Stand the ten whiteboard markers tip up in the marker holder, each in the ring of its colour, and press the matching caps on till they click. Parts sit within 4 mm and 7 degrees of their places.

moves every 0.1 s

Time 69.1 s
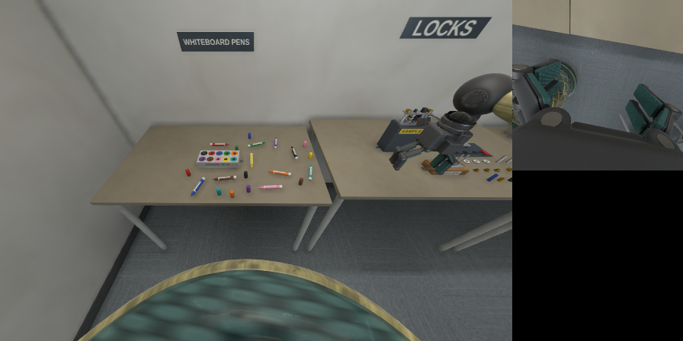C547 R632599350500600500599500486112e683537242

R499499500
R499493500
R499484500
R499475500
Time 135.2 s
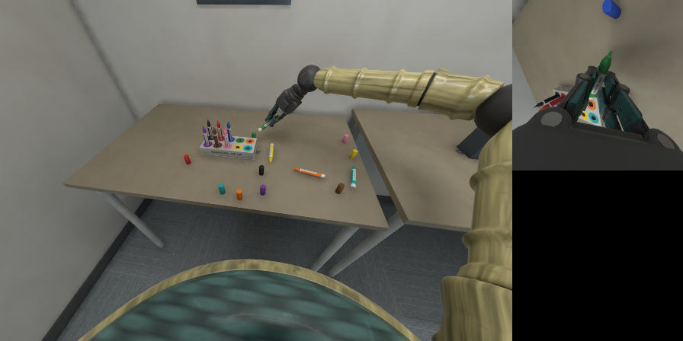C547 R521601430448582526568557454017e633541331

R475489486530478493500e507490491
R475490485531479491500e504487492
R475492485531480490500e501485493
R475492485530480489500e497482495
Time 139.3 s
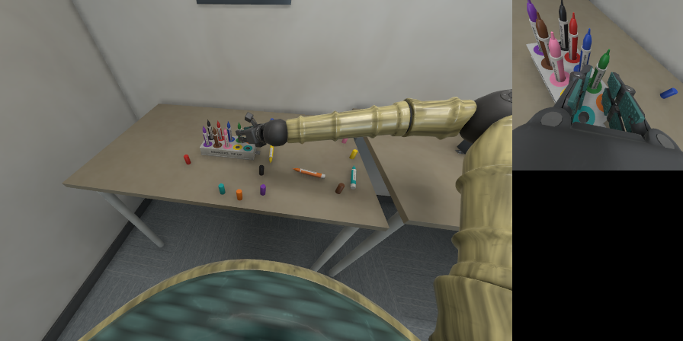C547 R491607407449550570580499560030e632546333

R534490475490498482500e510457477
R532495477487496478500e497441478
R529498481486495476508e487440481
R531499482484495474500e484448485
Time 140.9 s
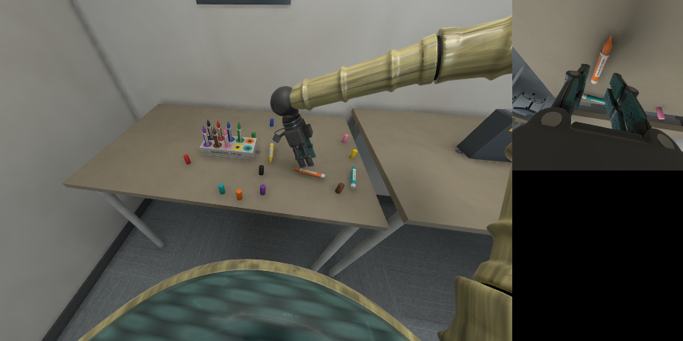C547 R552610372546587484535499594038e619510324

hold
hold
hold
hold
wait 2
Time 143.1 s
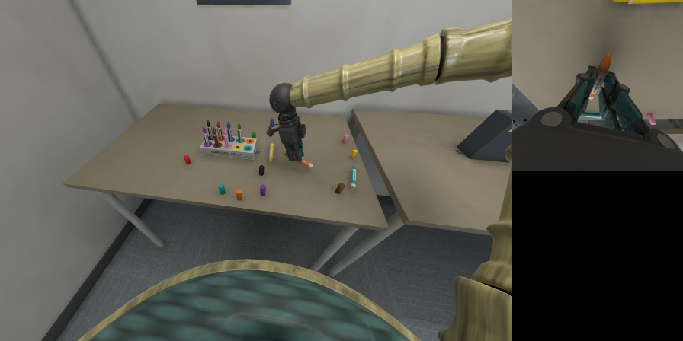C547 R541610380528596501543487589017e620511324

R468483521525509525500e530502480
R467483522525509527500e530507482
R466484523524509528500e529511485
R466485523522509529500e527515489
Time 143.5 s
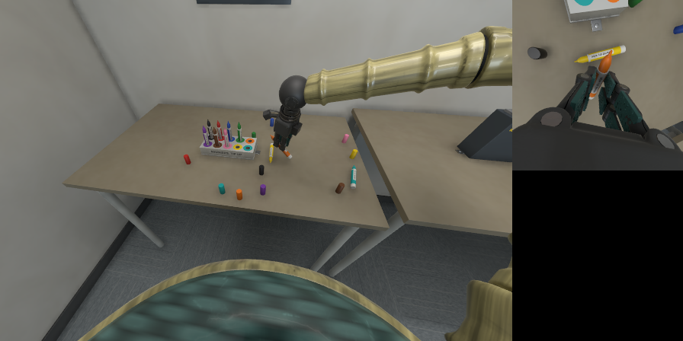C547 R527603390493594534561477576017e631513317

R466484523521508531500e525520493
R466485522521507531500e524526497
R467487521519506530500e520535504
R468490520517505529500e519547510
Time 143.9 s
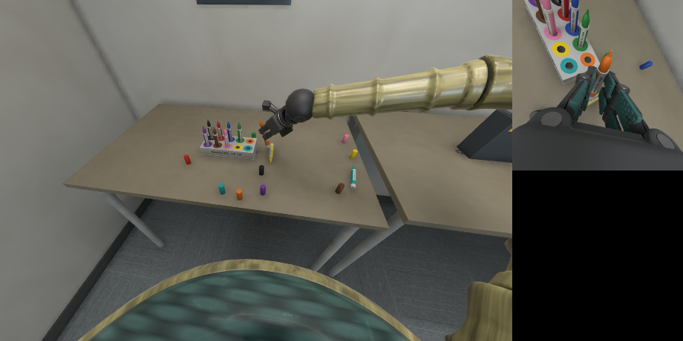C547 R514598399465574557575486564017e640524317

R468492520514504525500e513552516
R469496519511502520500
R473502516507501513500
R482508511
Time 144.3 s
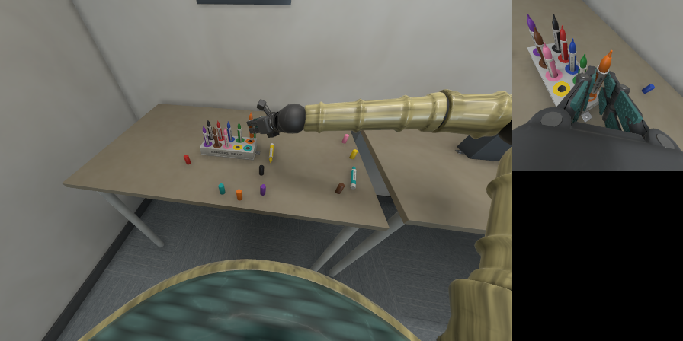C547 R502596407449552569580499560017e641543325

R491507505502500502500
R497503501501500501500
hold
hold
hold
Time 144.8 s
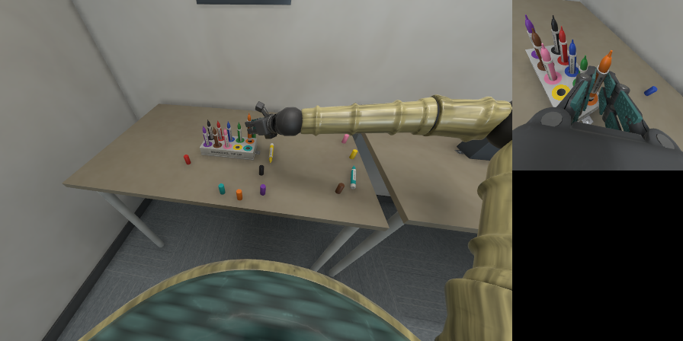C547 R500598408448550570580500560017e640546327

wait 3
R499500500
hold
hold
R500503499
R500506499
R500510500
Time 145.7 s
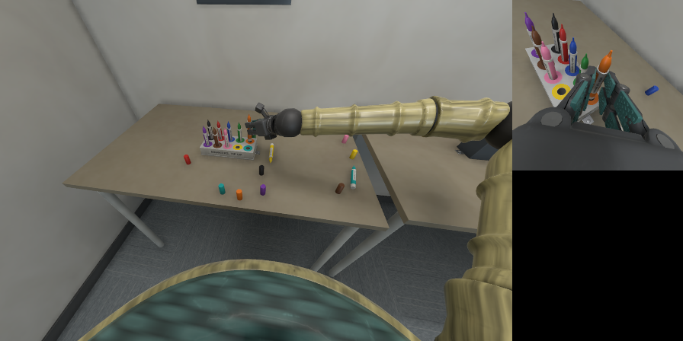C547 R500599408448550570580500560017e640547327

R500513500
R500517500
R500519500501501500500
R500517500
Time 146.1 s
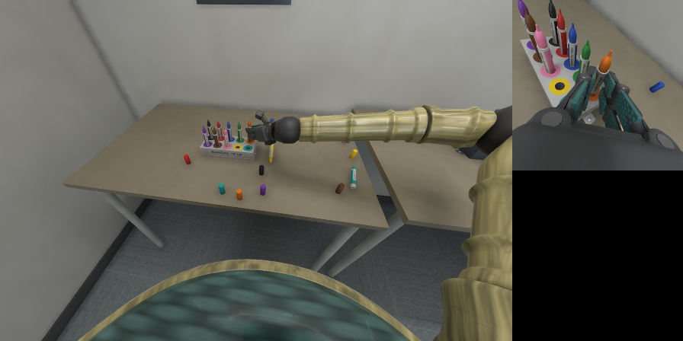C547 R500606408449550570580500559017e640553329

R499512500
hold
hold
hold
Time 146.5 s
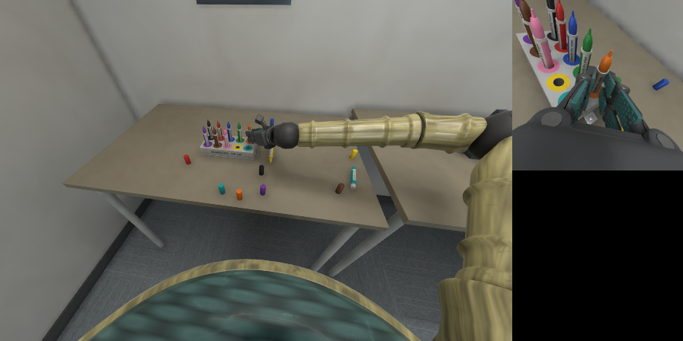C547 R500609408449549570581499559017e640556329

R500501499499500499513
hold
R500500500500500500500
hold
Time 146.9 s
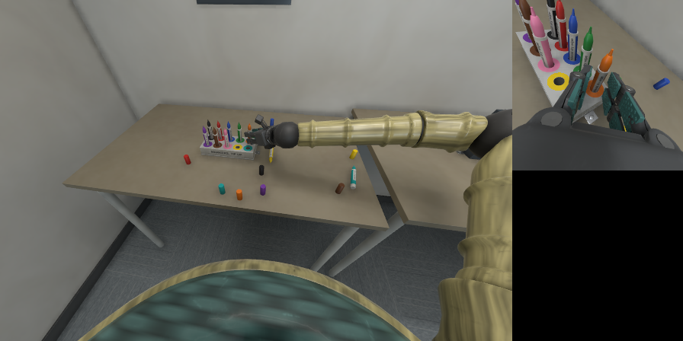C547 R500609408449550570581499559030e640555329

R500499499
R503494495500499499500
R507489490501498496500
R509489490505494488500
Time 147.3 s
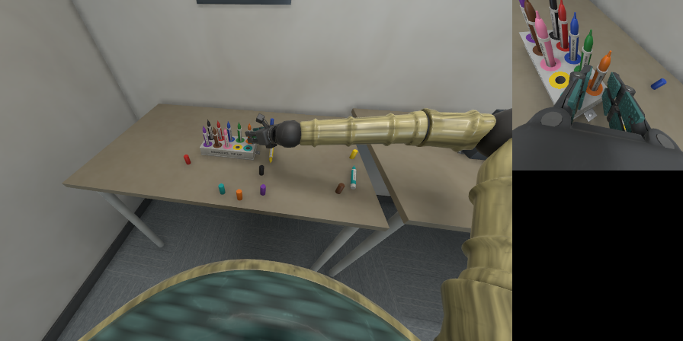C547 R501607406449550570580497560030e642552327

R508492491509490478500
R506494493511486470500
R506495494511484466500
R507496495511482465500
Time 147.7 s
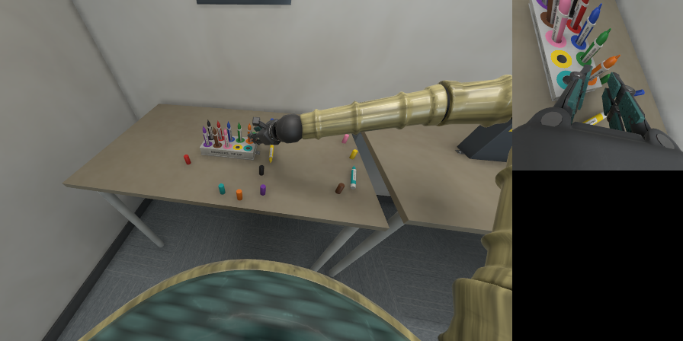C547 R504604403456557569562464569030e635529324

R508497495510481464508
R509497495509480464500
R508497495508479464500
R509499496506479465500
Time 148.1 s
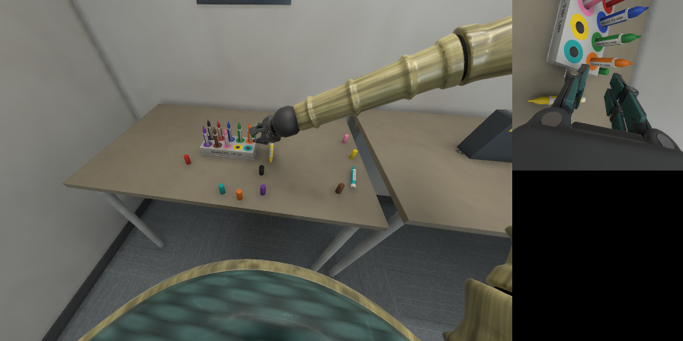C547 R508603401470567568505430571038e617500318

R510500497505479465500
R510500497504478466500
R509502497503477466500
R509503497502476466500
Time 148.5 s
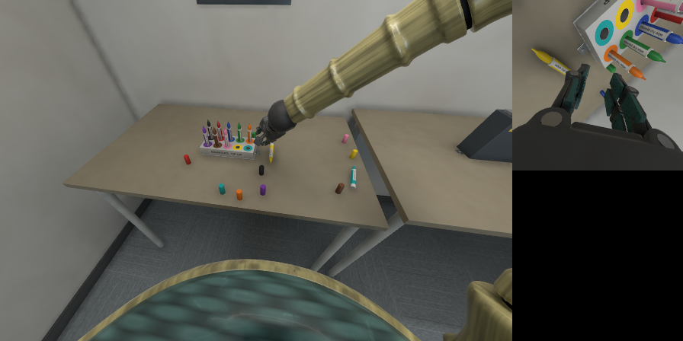C547 R513603399484574565448437558038e590478308

R509504497500476466500e416466475
R508504497499476467500e411473475
R507505498498477469500e411482476
R507506498498479472500e439493486
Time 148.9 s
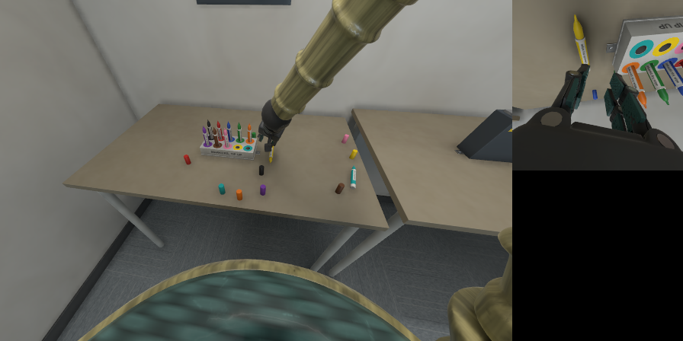C547 R517605398498579562409473531038e555466298

R507508497497480475500e481502500
R509510496497486483500e503504508
R509512496498493491500e504505508
R504508497499497496500
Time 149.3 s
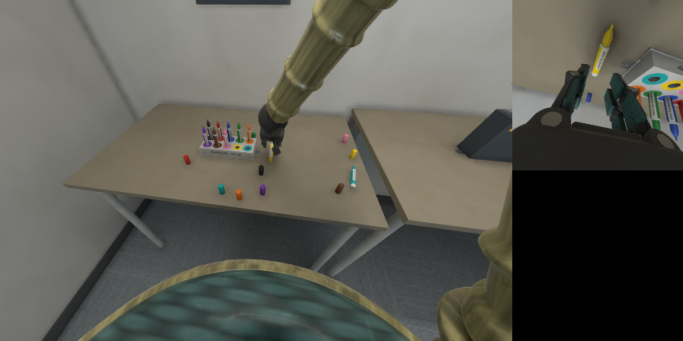C547 R520609397506580560401500511038e550467299

hold
hold
hold
hold
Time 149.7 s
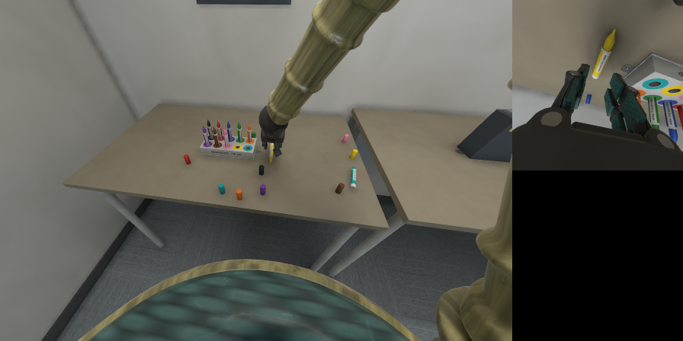C547 R520610397507580559401501511038e550468299

hold
hold
R500510499501500500500
R500520499
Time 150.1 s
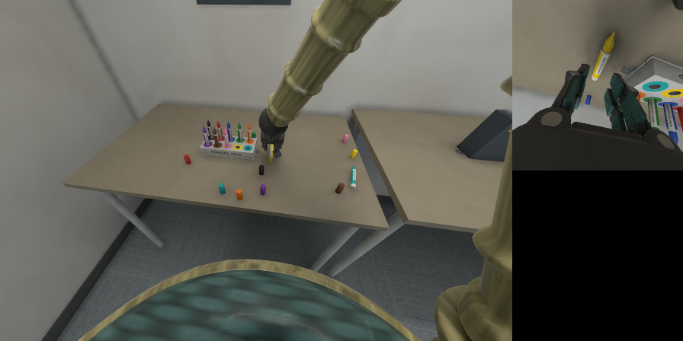C547 R520613397507580560401501511038e550468301

R500525500
R500523500
R500517499
R500510499500501500462
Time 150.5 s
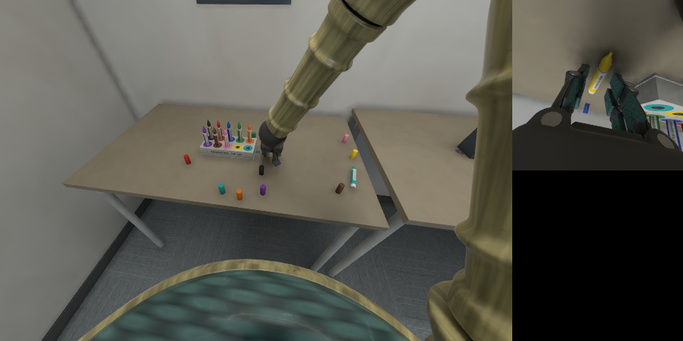C547 R520621396507580560401501511038e553474308

R500504500
hold
hold
R499498500
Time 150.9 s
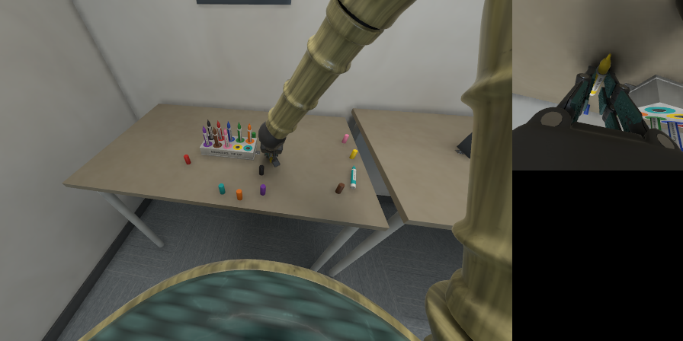C547 R520622397507580560401501512017e553475309

R497490500500500501500
R494481500500502504500
R492475499500509513500
R490474500498516524500e546493492
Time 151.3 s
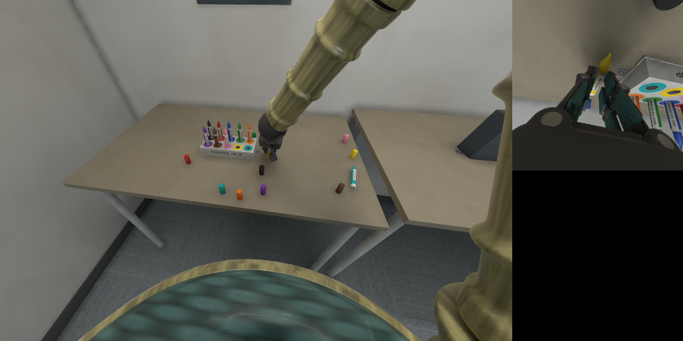C547 R518614396502580559403487521017e555471305

R490478500497521531500
R490481500495523534500
R488482500493524534500
R488482500492523533500e558514503
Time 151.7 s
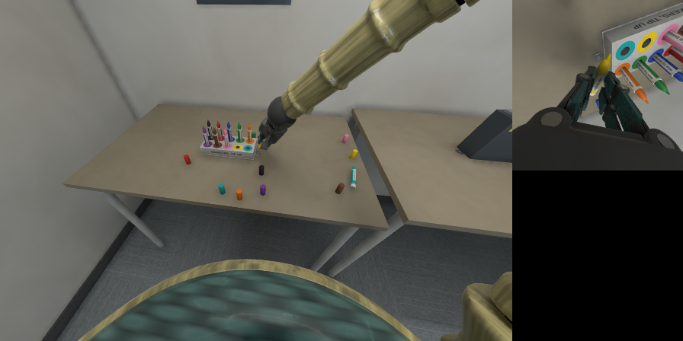C547 R513605396482581555432449553017e580473305

R486483499491523533500e556518504
R486485499489523533500e550520505
R484486499487522533500e543521505
R482487499485522532500e539522506
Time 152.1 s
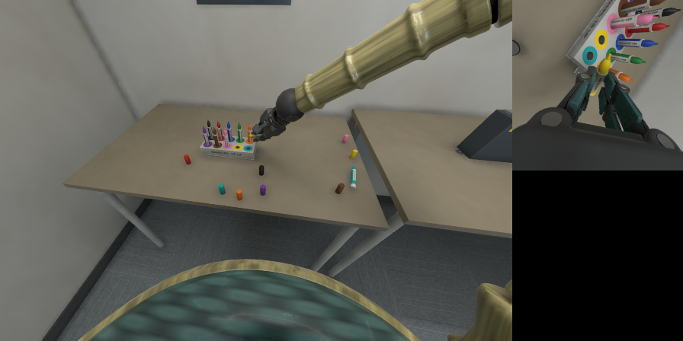C547 R506599396461577551484440578017e601480306

R482488499483521531500
R482489499482520531500e529523508
R480492499481520531500e524523511
R479494501480519530500e516521512
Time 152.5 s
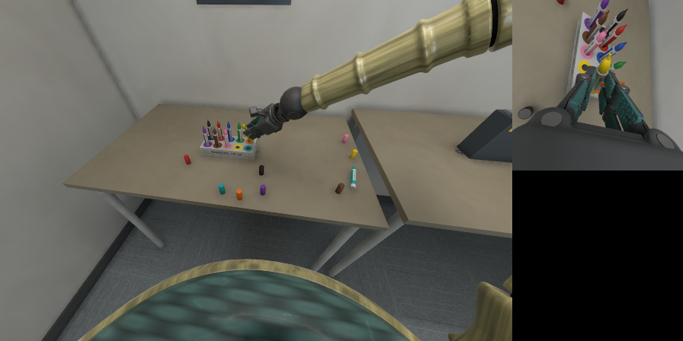C547 R498595395442568545533468589017e613490310

R478498504480516526500e506518514
R478503505483513522500e495511514
R480506506489508514500e478497511
R484508505495503507500e469489507
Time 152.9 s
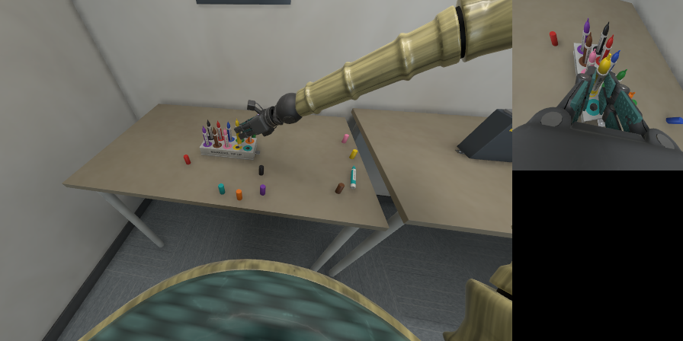C547 R489596397432560541551499586017e611494316

R491505504e479492503
Re492496501
hold
hold
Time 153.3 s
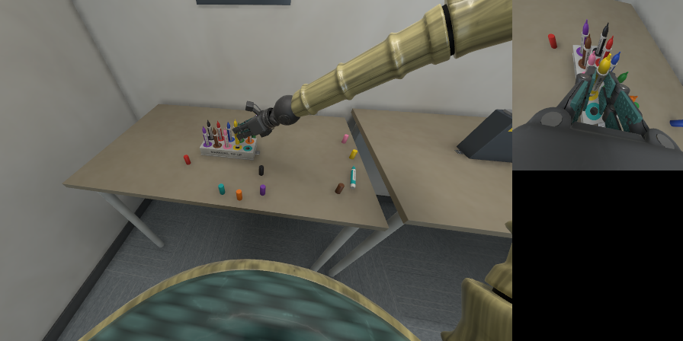C547 R488597398431560542551499586017e605492317

hold
hold
hold
hold
hold
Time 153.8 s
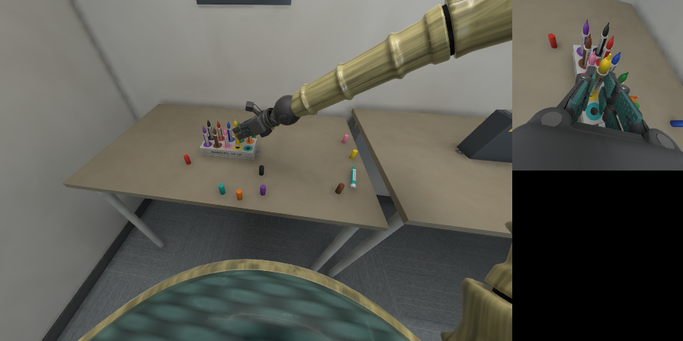C547 R488597398431560542551499586017e606492317

hold
R499502500499500500500
R498505500
R499509500499500501500e491499503
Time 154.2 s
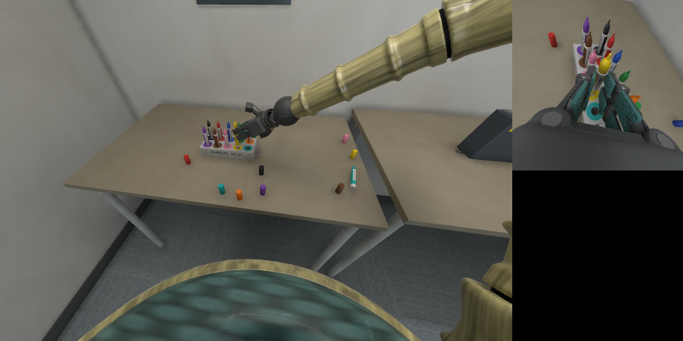C547 R488599398431560541551500586017e606493317

R499512500e481492501
R500516500
R500519500
R500517500
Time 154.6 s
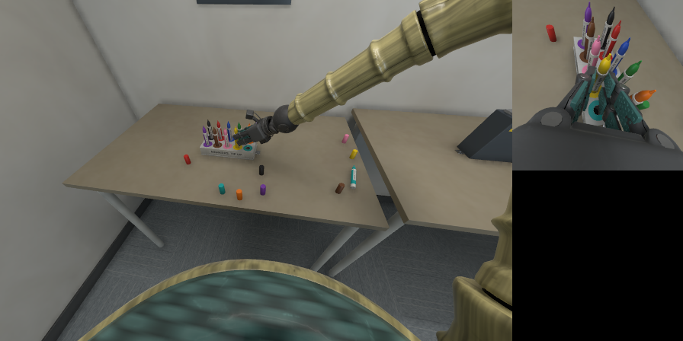C547 R488606398431560541551501586017e597490319

R500511500
R500505500
hold
R500500500500500499500
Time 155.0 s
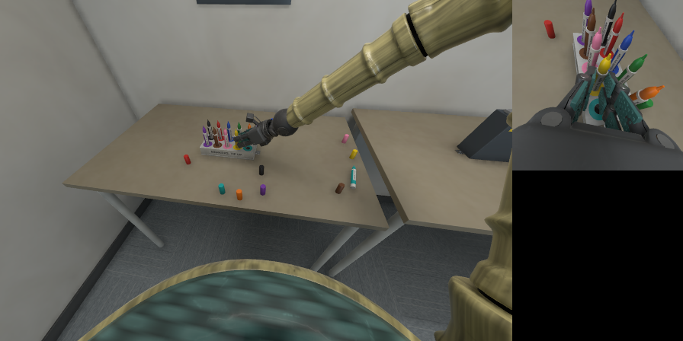C547 R488608398431560541551501586017e592489319

hold
hold
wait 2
R499501500
hold
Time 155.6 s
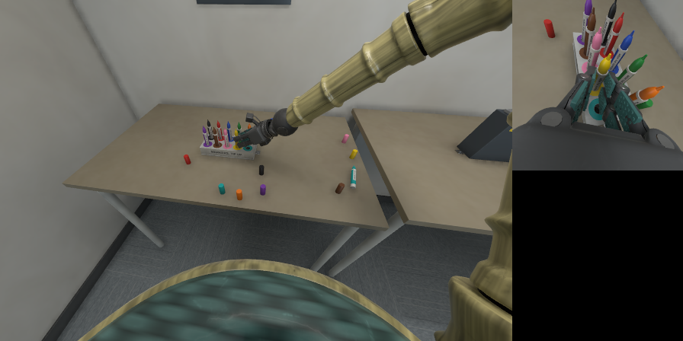C547 R488608398431560541551500586017e592489319

R499502499
hold
hold
hold
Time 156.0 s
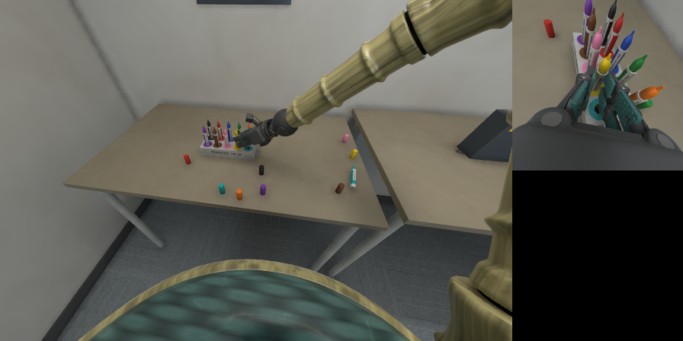C547 R488608398431560541551500586017e591488319

R499501500499500500513
hold
R499501500
hold
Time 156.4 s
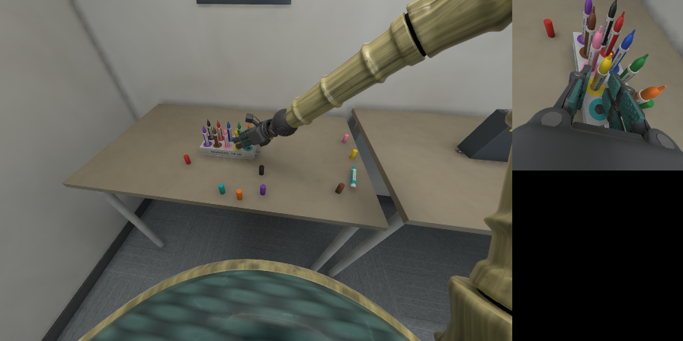C547 R488608398431560541551501586030e592489319

R504497497
R511491494
R516489492499500500500e527499489
R519491492497501500500e533505491
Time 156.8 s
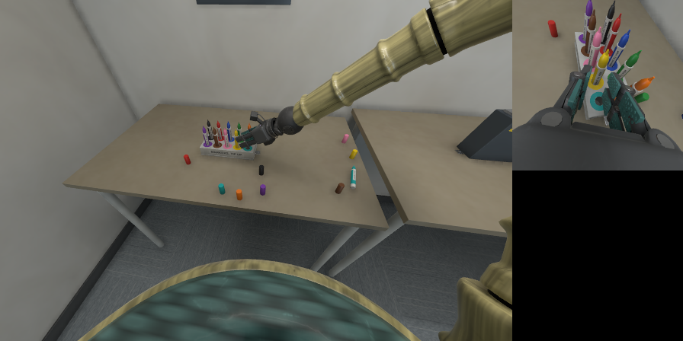C547 R492605396431560540552501586030e598488317

R518495494496502500500e519498489
R519496494496502500500e482475481
R519495492495501499500e464466478
R520494492494502499508e467469478
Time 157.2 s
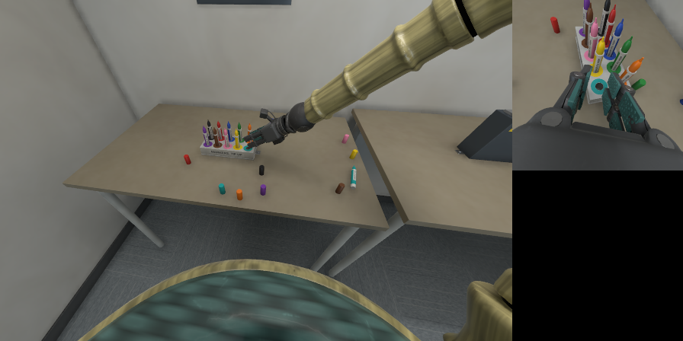C547 R500603393432563538554506584030e596481310

R528497492489505499500e458469477
R535499491484508498500e443467476
R536498489481509497500e436471477
R543500488477512496500e431479481
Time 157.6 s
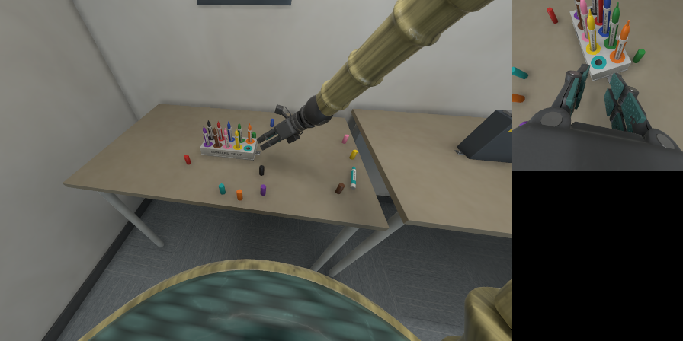C547 R517602389438573529564525573038e576469300

R553502488472515495500e430488487
R556502487471516493500e435496495
R556502486472517492500e442504503
R557503487473519490500e450510509
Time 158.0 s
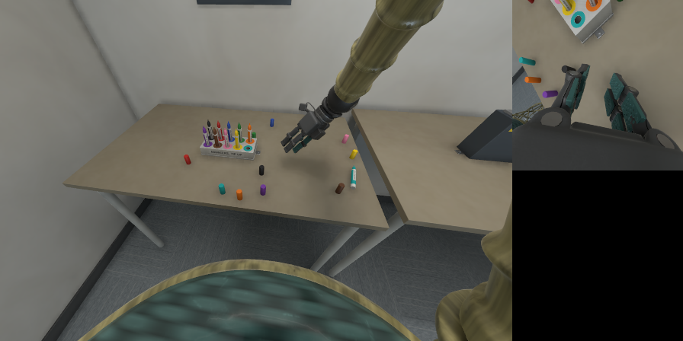C547 R538603384449585512579541545038e551466297

R557503487473519489500e469512513
R556503487474519488500e486513516
R556503487475520487500e497512517
R556504486476520486500e499514520
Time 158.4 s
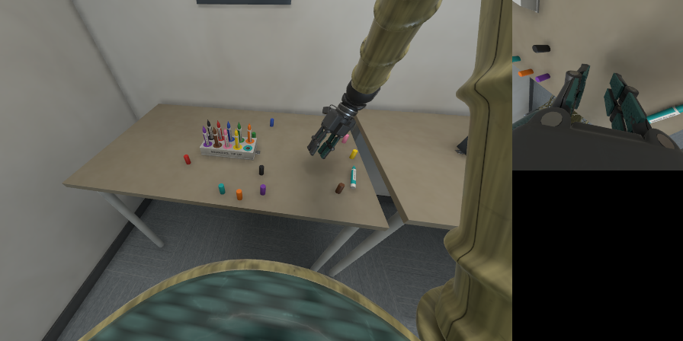C547 R562604378465593491593536504038e543470302

R556504487478520484500e499516522
R557505487479519483500e499519524
R556506487481517484500e499522527
R553510488486513488500
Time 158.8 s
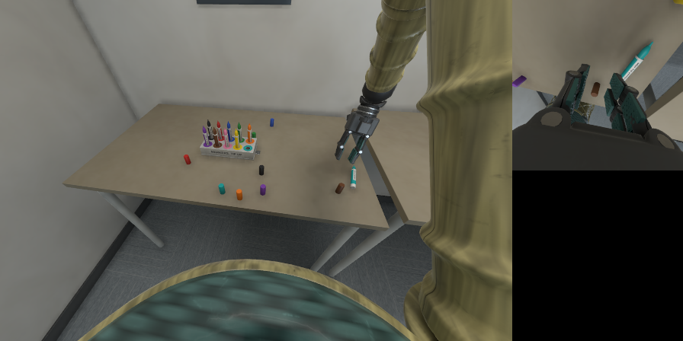C547 R590606371482593468594507467038e544478312

R546513490492508491500e498523525
R531514492496504495500e494521521
R518512495e497515515
R507508499
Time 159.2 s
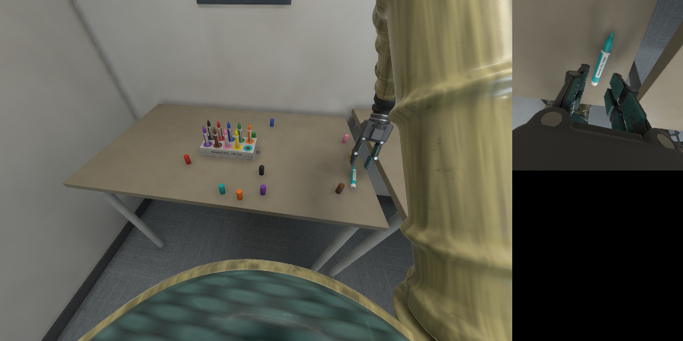C547 R602611368485592464592500461038e544485320

R502503500
hold
R499500500
hold
hold
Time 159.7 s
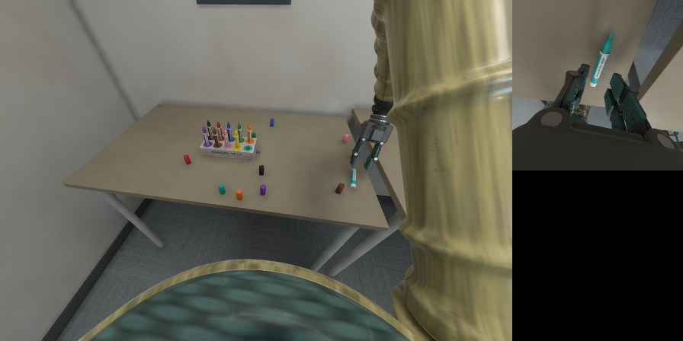C547 R602611369485592464592500461038e543486321

hold
R500510501
R500519502500499500500
R500524502e506510510
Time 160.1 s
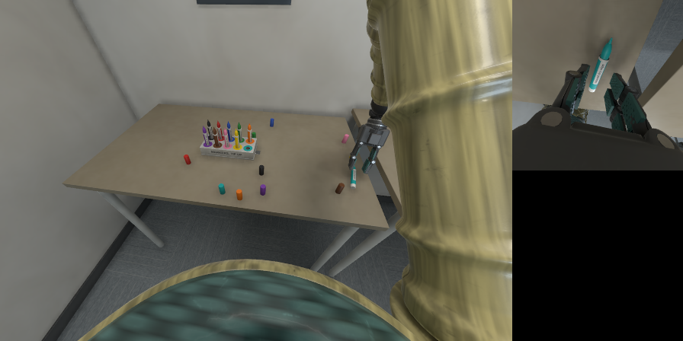C547 R602617369486592464593500462038e544488323

R499522501
R499517499
R499511500501500500462
hold
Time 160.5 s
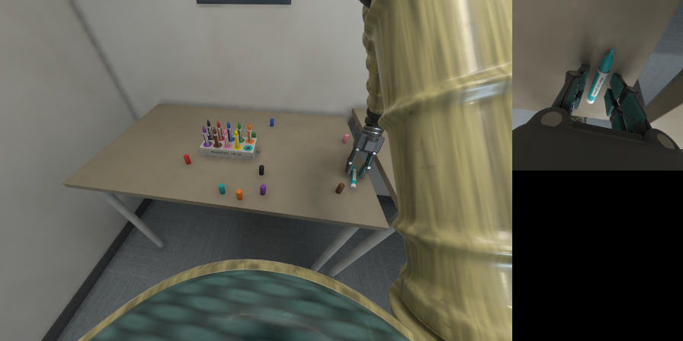C547 R602623369485592464593500462038e545491326

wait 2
R500500500
hold
R499498500
R496491501
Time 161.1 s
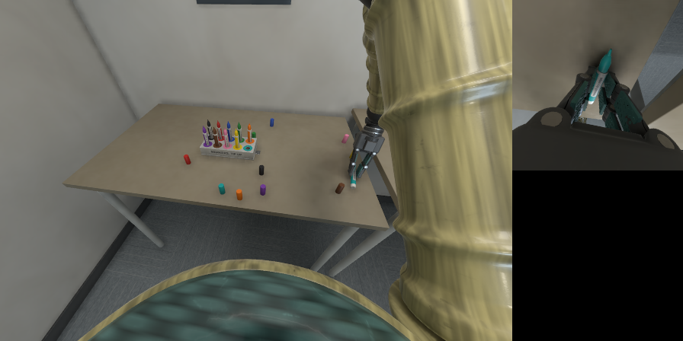C547 R602623369485592464593500462017e545491326

R489483502500499501500e494490491
R473477506504496504500e493482482
R458475510508493509500e494475474
R450478512514488514500e507469469
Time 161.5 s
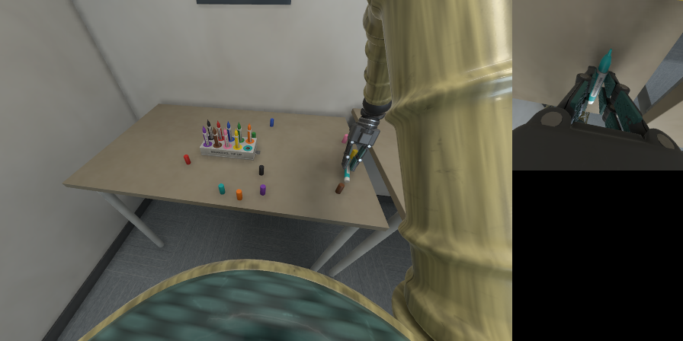C547 R591614372482593469594508468017e542484319

R449483513519484518500e526465465
R450486513523482520500e539466465
R450487512525482520500e547471466
R448487513527482518500e554476468
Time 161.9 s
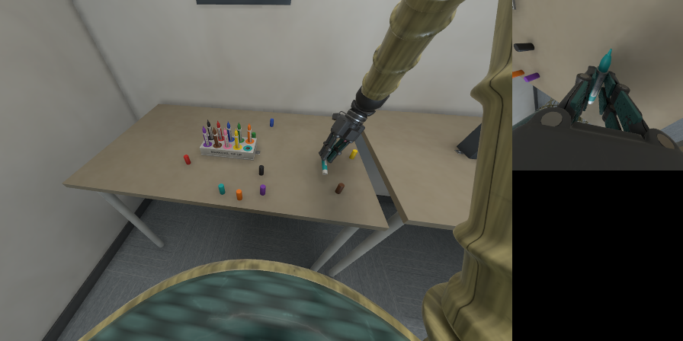C547 R569608377462592491593538500017e555471305

R448488513528482516500e560483472
R449488513529482514500e567490476
R449487513530483513500e576500481
R450487512530485512500e572508488
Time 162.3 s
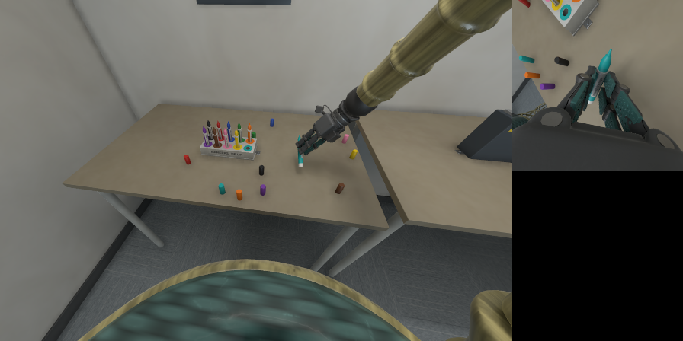C547 R547603383443581515578547542017e581466295

R452487512530486511500e562514496
R456489511528488509500e552518502
R462491510525491507500e549523507
R466493508523492505500e558533511
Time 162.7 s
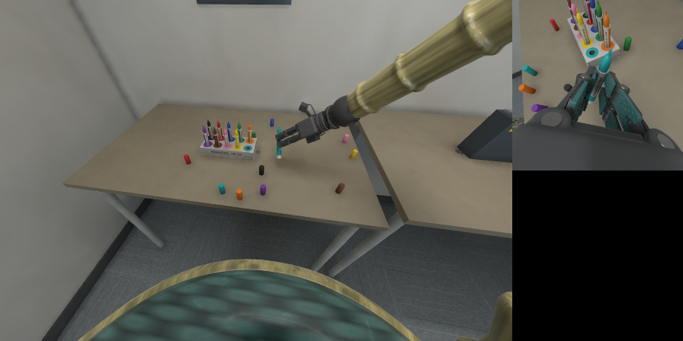C547 R528598387430563533562532571017e603473295

R473495507519494504500e561539512
R479497506514496503500e556542512
R481498505512497503500e552546513
R482497505512497503500e546547514
